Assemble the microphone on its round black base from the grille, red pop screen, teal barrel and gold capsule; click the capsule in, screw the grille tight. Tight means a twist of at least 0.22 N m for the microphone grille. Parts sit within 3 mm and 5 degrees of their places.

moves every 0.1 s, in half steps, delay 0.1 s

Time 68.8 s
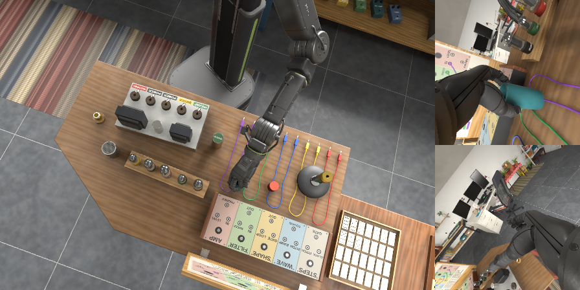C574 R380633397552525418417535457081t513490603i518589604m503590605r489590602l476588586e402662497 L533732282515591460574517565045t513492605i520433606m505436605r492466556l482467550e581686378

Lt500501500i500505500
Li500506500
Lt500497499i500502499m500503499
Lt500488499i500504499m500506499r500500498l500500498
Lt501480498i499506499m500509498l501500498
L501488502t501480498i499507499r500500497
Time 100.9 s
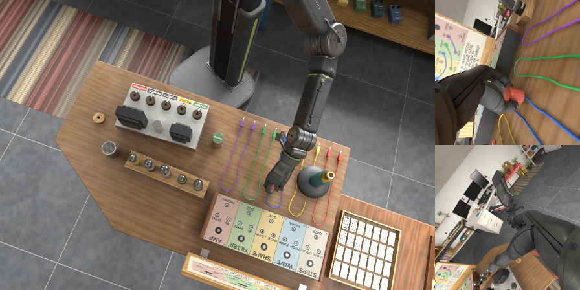C574 R380633397552525418417535457081t513490603i518589604m503590605r489590602l476588586e402662497 L563742281515590460574517565026t513481604i520442605m506443605r492466551l482467546e590678379

L514390504501496502500t501486497m499506498r500499498l500500498
L525378504501494502500t501485496i499507498m499507498r500499498
L540376506500494500500l500499499
L555380509500494500500m500507498r500499499l500499499
L572392511502494499500
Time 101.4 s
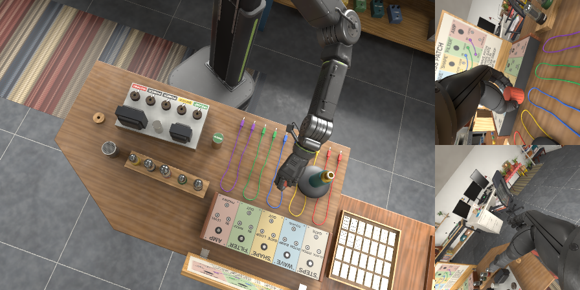C574 R380633397552524418417535457081t513490603i518589604m503590605r489590602l476588586e402662497 L568719281516591461572517568026t513481604i520442605m505443605r492465548l482466544e597672383

L588404511e534458525
L603420512503496501500e519482526
L615440514503496501500r500499499l500499499e512492526
L616464516501494502500
L612486516
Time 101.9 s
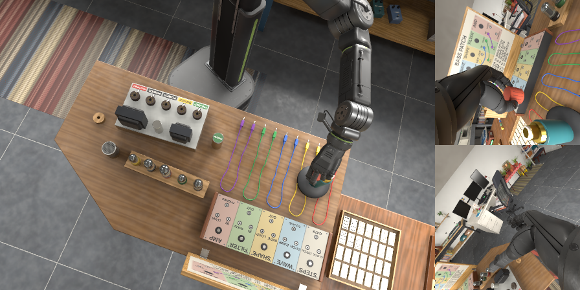C574 R380633397552524418417535457081t513490603i518589604m503590605r489590602l476588586e402662497 L587702284517591463569516570026t513481604i520442605m505443605r492464547l482465543e603665388

L586508512500496500500
L555528509
L525532504
L509524504
hold
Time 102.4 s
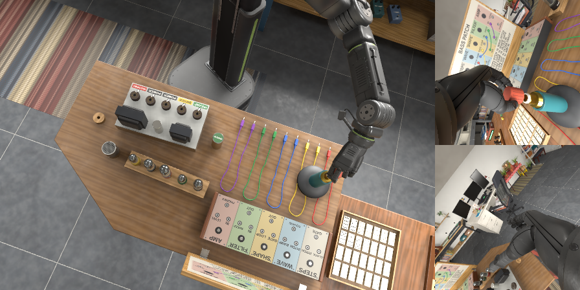C574 R380633397552525418417535457081t513490603i518589604m503590605r489590602l476588586e402662497 L600704285517592463568516572026t513481604i520442605m505443605r492464547l482465542e603666390

hold
hold
hold
Lt500486497
hold
hold
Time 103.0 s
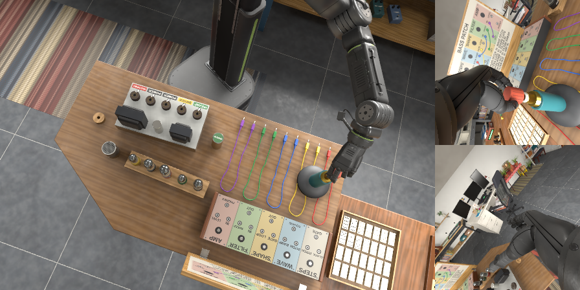C574 R380633397552525418417535457081t513490603i518589604m503590605r489590602l476588586e402662497 L601705286517592464568516572026t512481604i520442605m505443605r492464547l482465542e603666390

hold
L501500502
hold
L503504501505500502500
L503508501509500504500
L503512501
L501514502
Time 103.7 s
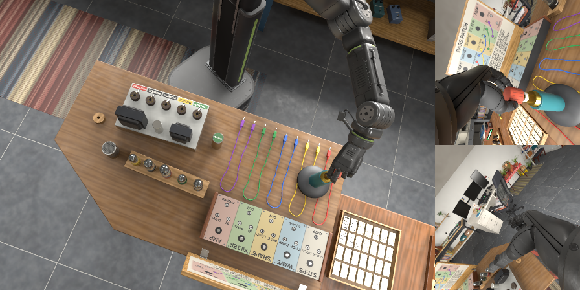C574 R380633397552525418417535457081t513490603i518589604m503590605r489590602l476588586e402662497 L601705285517592466568515572026t512481604i520442605m505443605r492464547l482465542e603666389

L501516502
L501516502
L501516502
L499516503
L499516503
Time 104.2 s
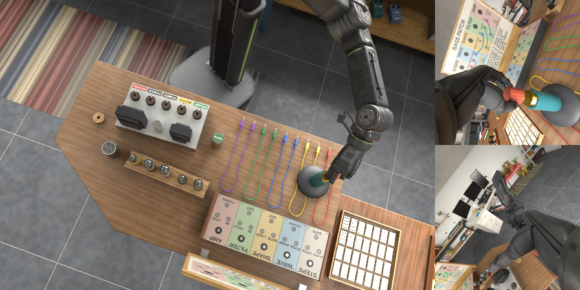C574 R380633397552525418417535457081t513490603i518589604m503590605r489590602l476588586e402662497 L601708285516593467568514572026t512481604i520442605m505443605r492464547l482465542e602666388

L501514502
L502514504
L502514504
L499516503
L501516502
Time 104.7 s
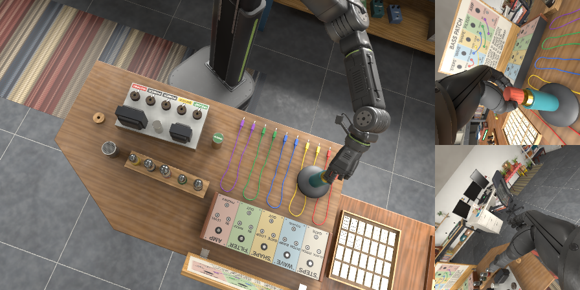C574 R380633397552525418417535457081t513490603i518589604m503590605r489590602l476588586e402662497 L601711285516593467568514572026t512481604i520442605m505443605r492464547l482465542e602668388

L501516502
L502514504
L500510504
hold
L501506502
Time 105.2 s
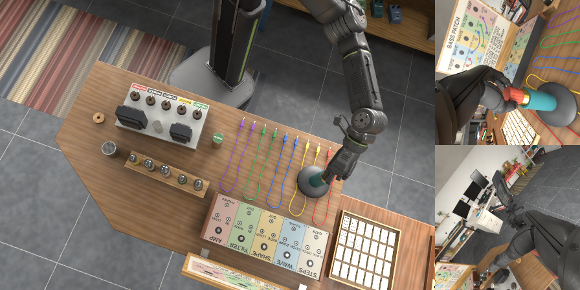C574 R380633397552525418417535457081t513490603i518589604m503590605r489590602l476588586e402662497 L601714285516593467568514572026t512481604i520442605m505443605r492464547l482465542e601669388

hold
L501502502
hold
Lt503485497
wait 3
L503502501t502487497i499506499m500506498
L503500501t501495499i499502499m500502499
Lt500501500i500499500m500499500
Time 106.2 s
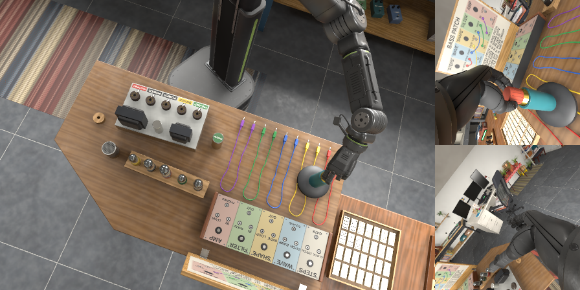C574 R380633397552524418417535457081t513490603i518589604m503590605r489590602l476588586e402662497 L601714286516593467568514572026t512481605i520442605m505442605r492464547l482465542e601669388

L501498502t500501500m500499500
L501496502t500502500i500499500m500498500
L501490502t500500499m500499500
L499470503501498502500t500502500i500497500m500498500
L492448502t500507500i500492500m500492500r500500501l500501501
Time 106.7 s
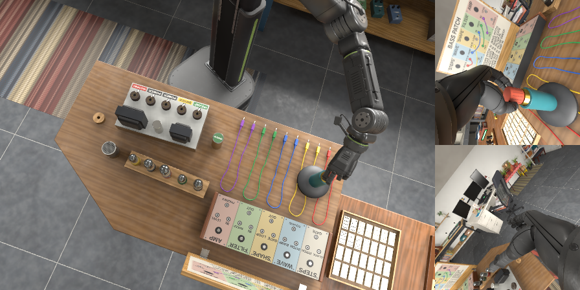C574 R380633397552525418417535457081t513490603i518589604m503590605r489590602l476588586e402662497 L601713285516593467568514572030t512483604i520440605m505440605r492464547l482465542e601668388

L463430507504498503500t501512500i500486500m500486500r500502505l501502504
L429424512505500502500t501514500i500486500m500485500r500501504l500501503e508490507
L397434516506500503500l500500504e500500504
L377448517506498503500t500505500r500502503l500501503e496506497
L366464519507498505500r500502503l501501503
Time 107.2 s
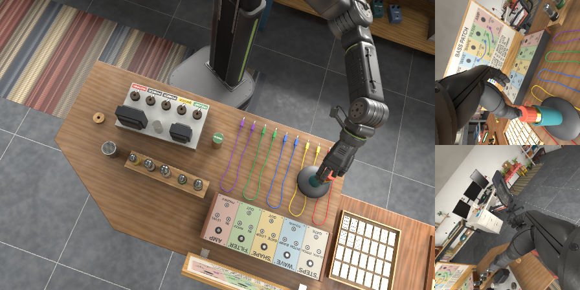C574 R380633397552525418417535457081t513490603i518589604m503590605r489590602l476588586e402662497 L589699287515594470567513573062t512498604i520424605m505424605r492465551l482466547e603666389

L361476521507498505500l501501502
L359484522507498505500r500500502
L357488522507498505500l500500501
L357492522507498505500
L357496522507498505500r500499501
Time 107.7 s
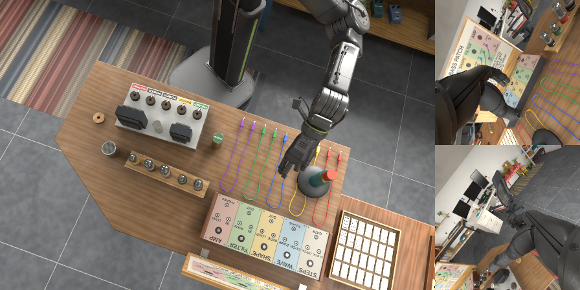C574 R380633397552525418417535457081t513490603i518589604m503590605r489590602l476588586e401662497 L561695291513596476565510575063t512499604i520423605m505423605r492467555l482467550e601667385

L358500521506498506500
L358502521506500506500e473490430
L358504521507500505500
L358506523507500505500
L359508522507498505500
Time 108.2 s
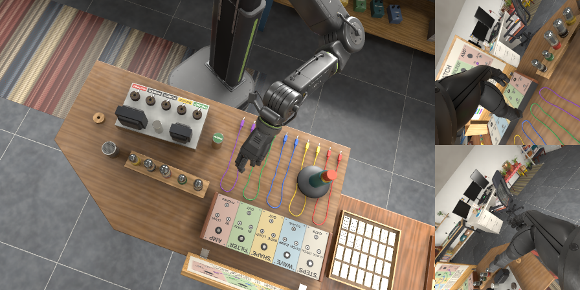C574 R380633397552525418417535457081t513490603i518589604m503590605r489590602l476588586e402662497 L531695294511598481564508577063t512499604i520423605m505423605r492466555l482467550e596667373

L358510521507498505500
L358512521507498505500
L358514521507500505500e415502419
L359516522507500508500e405508427
L360516520507500508500e397510433
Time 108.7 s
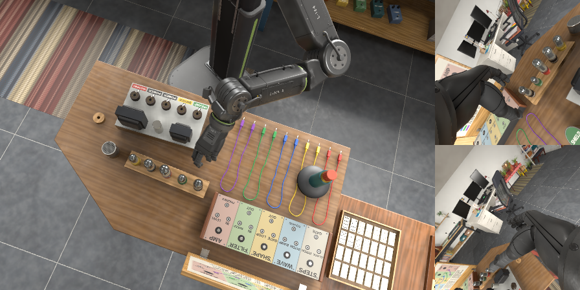C574 R380633397552525418417535458081t513490603i518589604m503590605r489590602l476588586e402662497 L502697298509599486562506578063t512499604i520423605m505423605r492466555l482467550e583666355

L360518520506498506500e389510440
L360520520507498505500e382516451
L358524521507500505500e376518461
L357524522507500505500e368526476
L357528522507500505500e364532493
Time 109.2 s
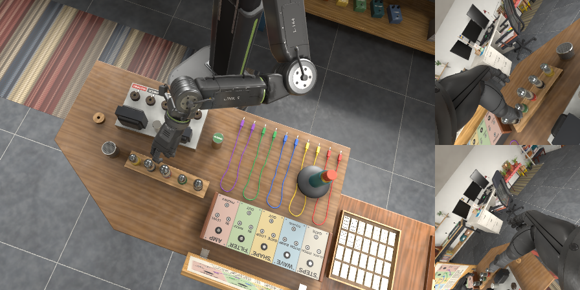C574 R380633397552525418417535458081t513490603i518589604m503590605r489590602l476588586e402662497 L471702302506599492561503580063t512499604i520423605m505423605r492466555l482467550e556670343

L358530523506500506500e361532505
L359536522506500506500
L362540523506500506500
L364546522507498505500
L368554522507498505500
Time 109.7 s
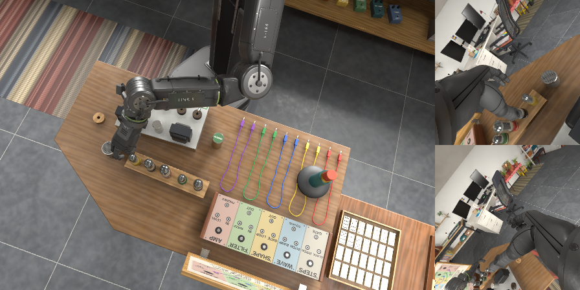C574 R380633397552525418417535458081t513490603i518589604m503590605r489590602l476588586e402662497 L445708306503600496560501580063t512499604i520423605m505423605r492466555l482467550e534675344

L385566520
L409572518505500504500
L443572513
L473564508502500504500
L493544504
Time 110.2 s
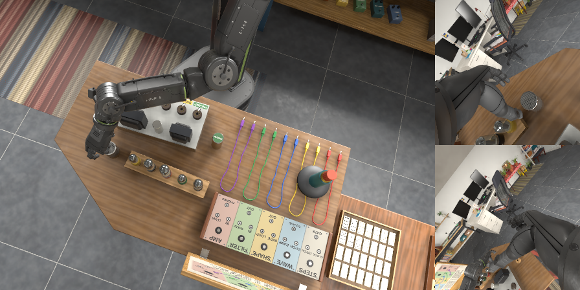C574 R380633397552524418417535457081t513490603i518589604m503590605r489590602l476588586e402662498 L424722309501600500559499581063t512499604i520423605m505423605r492466555l482467550e510676352

hold
L503510501501500502500
hold
hold
hold
hold
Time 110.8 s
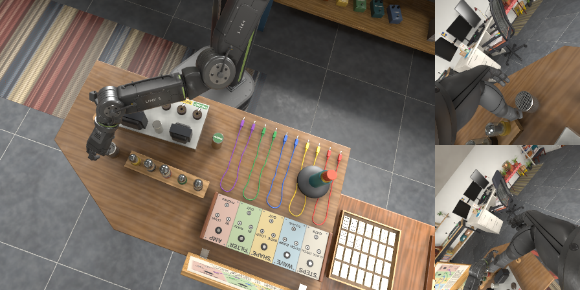C574 R380633397552524418417535457081t513490603i518589604m503590605r489590602l476588586e402662498 L424725309500600501559500581063t512499604i520423605m505423605r492466555l482467550e510677353

hold
L504502500
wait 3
L504520503
L503542505498502501500
L503564505
L501572506t500497500i500504500m500503500
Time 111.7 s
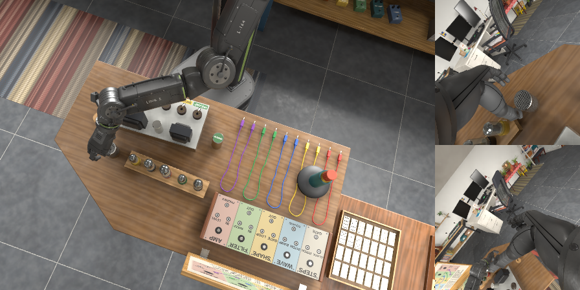C574 R380633397552524418417535457081t513490603i518589604m503590605r489590602l476588586e402662498 L424727309500600500559500581063t512499604i520423605m505423605r492466555l482467550e510677353

L502566504t500495500i500506500m500505500
L502554504t500495500i500506500
L503534501t500495500i500506500m500505500
L504518500t500495500i500506500m500505500
Lt500495500i500505500m500505500
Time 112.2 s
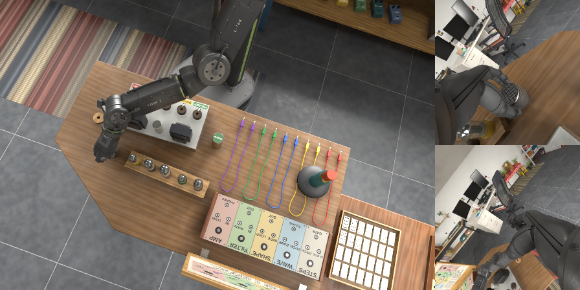C574 R380633397552524418417535457081t513490603i518589604m503590605r489590602l476588586e402662498 L424739310500600500559500580052t512494604i520430605m505428605r492466556l482467550e507679357

L503502501t500495500i500505500m500505500
Lt500501500i500505500m500505500
Li500499500m500505500
Li500499500m500505500
Lm500502500
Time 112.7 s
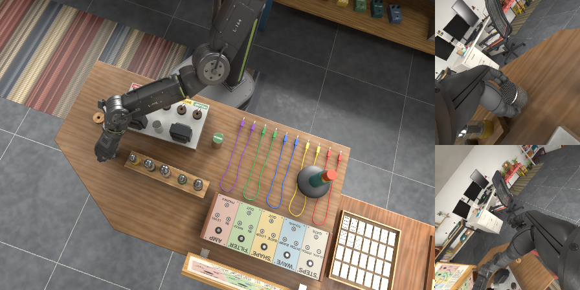C574 R380633397552524418417535457081t513490603i518589604m503590605r489590602l476588586e402662498 L424740309500600500559500580044t512492604i520435605m505436605r492466555l482467550e507679357

Lt501492500i499504500m500502499
Lt501484498i499508499m500505498r500500498l500500498
Lt501479497i499510498m500508497l501500498
Lt501482497r500500497
L503486501t501481497i499511498m500510497l501500498
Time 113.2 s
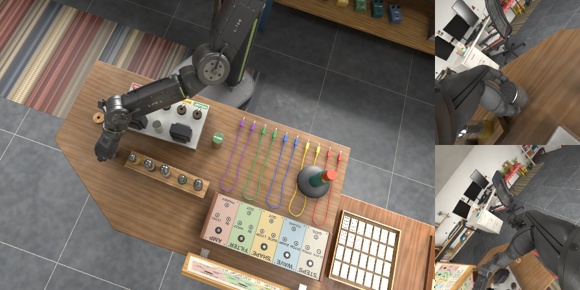C574 R380633397552524418417535457081t513490603i518589604m503590605r489590602l476588586e402662498 L424740309500600500559500580040t513490604i520436605m505437605r492466554l482467548e507679357

L503462501r500500498
L503428501r499500498l500500498
L503396501
L503374501i499510499m500509498r500500498l500500498
L503360501500498500500
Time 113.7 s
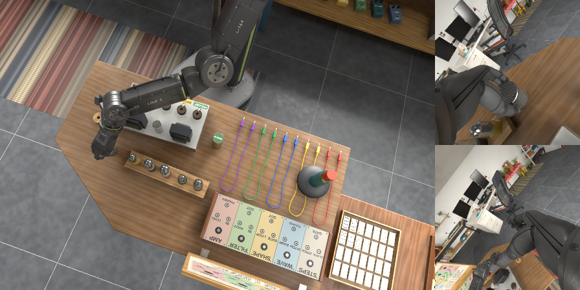C574 R380633397552524418417535457081t513490603i518589604m503590605r489590602l476588586e402662498 L424731309500600500559501580040t513490604i520437605m505438605r492466551l482467546e510679355

L512360493502494499500r500499498l500499498
L529370482502490499500
L557394466502486499500
L587422450500482500500r500499498l500499499
L613450440500480500500e582478455
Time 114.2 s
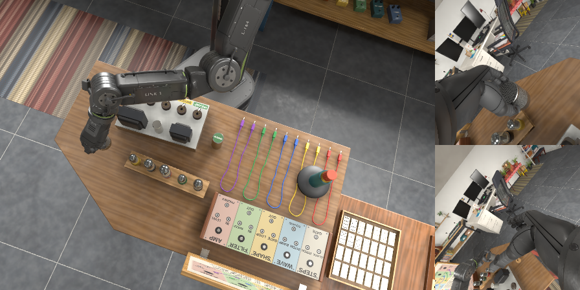C574 R380633397552524418417535457081t513490603i518589604m503590605r489590602l476588586e402662498 L428704307499600500556500583040t513490604i520436606m505438605r492466549l482466544e513674348

L627468437500480500500e602468449
L635476438502480499500e614458449
L637482443502482499500e620448452
L639484446501482497500e625434457
L641486450501480497500e627418462
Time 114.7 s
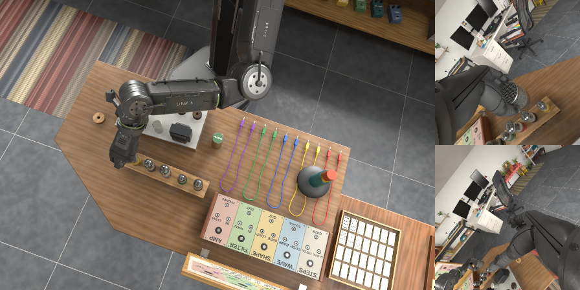C574 R380633397552524418417535457081t513490603i518589604m503590605r489590602l476588586e402662498 L452696295499600499544501590040t513490604i520436606m505438605r492465547l482466543e534668339

L643488453502480499500e626410472
L647490456502480499500e621416488
L647492460502480499500e616426503
L649492464502480499500
L647494469500480500500
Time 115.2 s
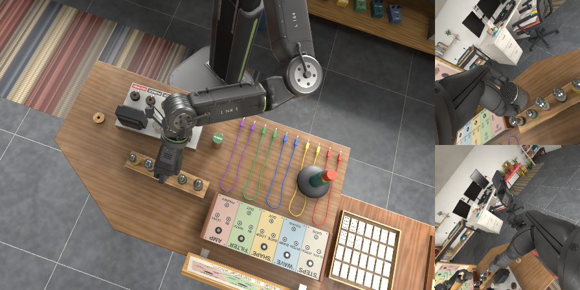C574 R380633397552524418417535457081t513490603i518589604m503590605r489590602l476588586e402662498 L480694286500600499532501595040t513490604i520436606m505438605r492465547l482466543e560652335

L647494472500480500500
L645494477500480500500
L644494480502480499500
L646494484502480499500
L647496485502482499500t500481497i499510498r499499500l500499500
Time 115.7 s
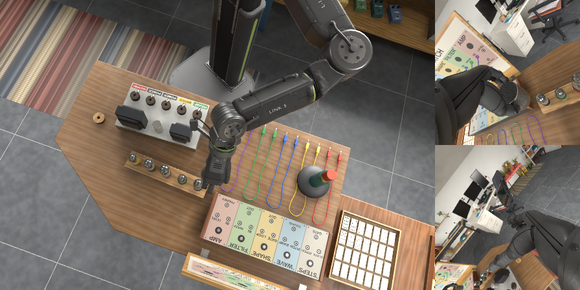C574 R380633397552524418417535457081t513490603i518589604m503590605r489590602l476588586e402662497 L510693280499600499518501598040t513490604i520436606m505438605r492465547l482466543e580635340

L647496490500482500500
L647496494499482498500
L648498499499480498500e530414543
L649498501499480498500
L648500503500480500500
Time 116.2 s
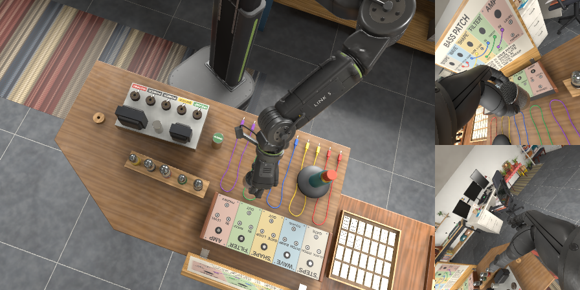C574 R380633397552524418417535457081t513490603i518589604m503590605r489590602l476588586e402662497 L540692277500600499505501600040t512490604i520437605m505438605r491464547l482465543e589614348

L648500508500480500500
L648502512502480499500
L647502515502480499500
L648502519501480497500
L645504523499480498500
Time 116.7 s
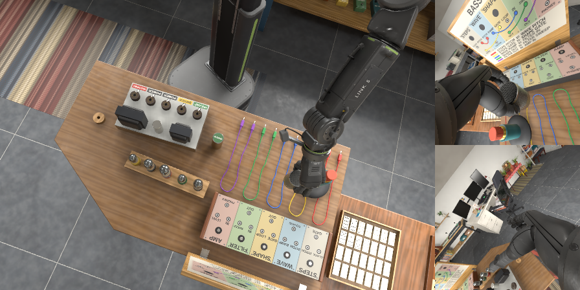C574 R380633397552525418417535457081t513490603i518589604m503590605r489590602l476588586e402662497 L570693279499600500491500600040t512490604i520437605m505438605r491464547l482465543e593603355

L640506526499482498500
L630510529500484500500
L604518527500486500500
L568528520499490498500
L535530513
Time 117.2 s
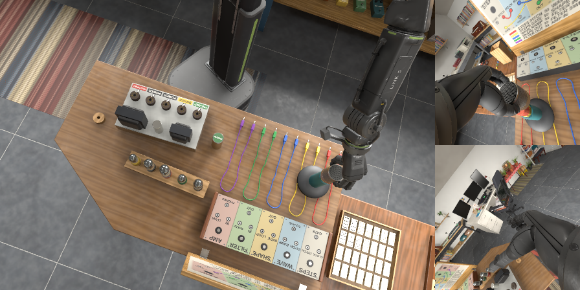C574 R380633397552525418417535457081t513490603i518589604m503590605r489590602l476588586e402662497 L597694283499600500479500598040t512490604i520437605m505438605r491464547l482465543e594599359

hold
L505510504500498500500
hold
hold
hold
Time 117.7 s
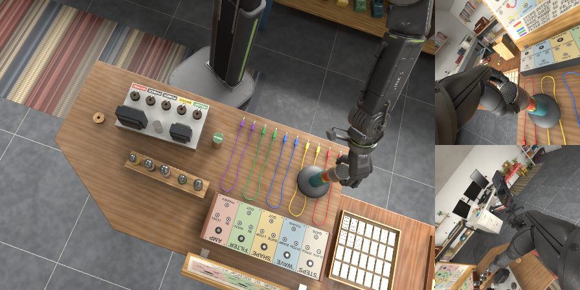C574 R380633396552525418417535457081t513490603i518589604m503590605r489590602l476588586e402662497 L601698284500600500476500597040t512490604i520437605m505438605r491464547l482465543e596602360

hold
hold
L498500505
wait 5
Lt502481497
hold
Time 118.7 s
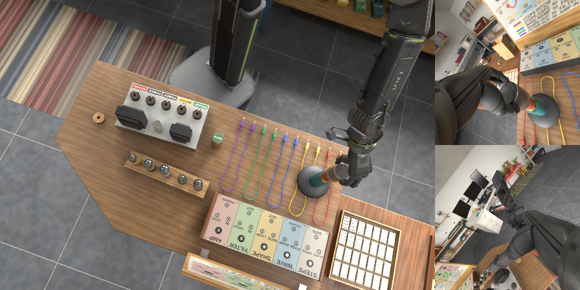C574 R380633396552525418417535457081t513490603i518589604m503590605r489590602l476588586e402662497 L601698285500600500476500597040t512490604i520437605m505438605r491464547l482465543e597602360

L500500504
hold
L500500504499500498500
L499504507496500497500
L499506507495500496500
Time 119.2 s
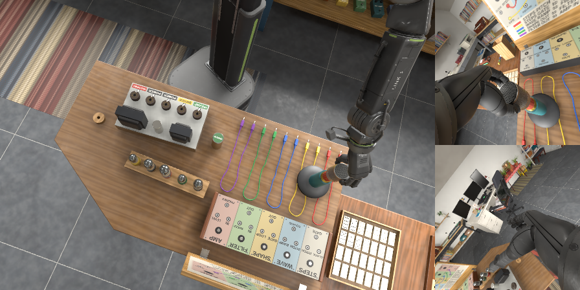C574 R380633396552525418417535457081t513490603i518589604m503590605r489590602l476588586e402662497 L601698285500600499476501597040t512490604i520437605m505438605r491464547l482465543e597602360

L499508507494500497500
L501510506
L498512505
L500514504
L499514503
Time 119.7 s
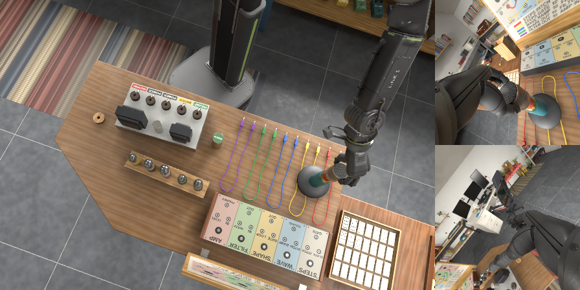C574 R380633397552525418417535457081t513490603i518589604m503590605r489590602l476588586e402662497 L601700285502600496476504597040t513490604i520437605m505438605r491464547l482465543e600606363

L500514504
L500514504
L502514504
L502514504
L502514504
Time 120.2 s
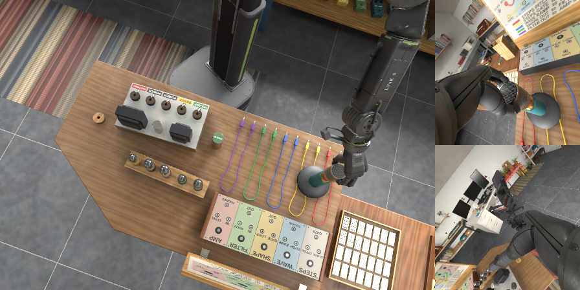C574 R380633397552525418417535457081t513490603i518589604m503590605r489590602l476588586e402662497 L601703285502600497476504597040t513490604i520437605m505438605r491464547l482465543e601608363

L499514503
L499516503
L499516503
L499514503
L500514504
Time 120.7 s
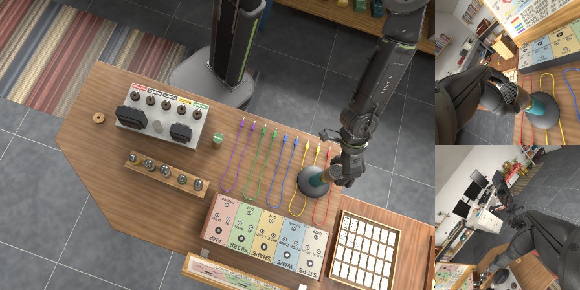C574 R380633396552525418417535457081t513490603i518589604m503590605r489590602l476588586e402662497 L601706285502600497476504597040t513490604i520437605m505438605r491464547l482465543e601611362

L500514504
L500514504
L501514502
L502514504
L501514502
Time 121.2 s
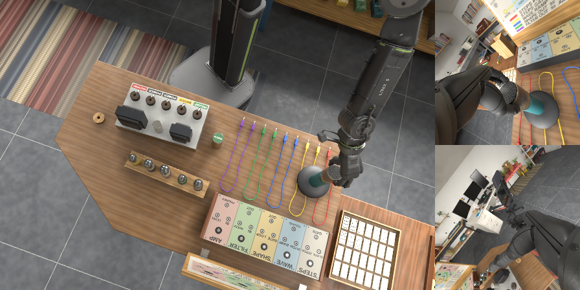C574 R380633397552525418417535457081t513490603i518589604m503590605r489590602l476588586e402662497 L601709285502600497476504597040t513490604i520437605m505438605r491464547l482465543e601613362

L500514504
L500514504
hold
hold
L498498505
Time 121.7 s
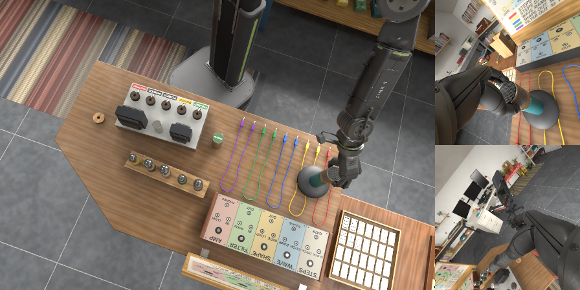C574 R380633396552525418417535457081t513490603i518589604m503590605r489590602l476588586e402662497 L602711285502600496476504597040t512489604i520436605m505437606r491464547l482465543e601615361

hold
hold
hold
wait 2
L497500504499534498500t501483498i499512498
L499502503500564500500t500488499i499509499m500508498
